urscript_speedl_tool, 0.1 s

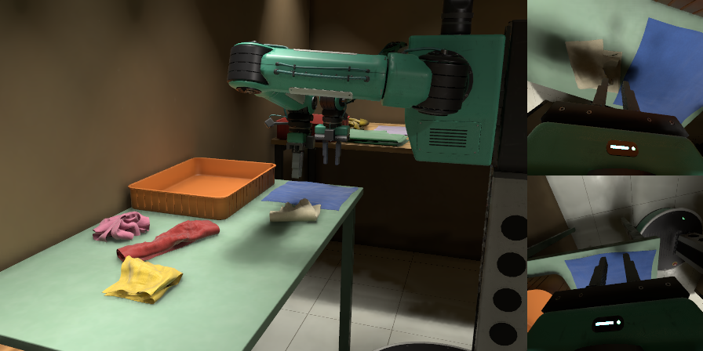R 230 404 1719, 0 100 0, 93 0 -37, 30. L 95 382 1462, -6 99 -13, 28 14 95, 26. Base. Camera 489, 0 26 97, 100 1 0

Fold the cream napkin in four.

speedl(in_tool([0.000, 0.000, 0.000, 0.00, 0.00, 0.00]), a=5) # right
rq_move(186) # right
speedl(in_tool([-0.015, -0.036, 0.029, -0.11, -0.04, -0.22]), a=5) # left
rq_move(196) # left
set_base([0.000, 0.000, 0.00])
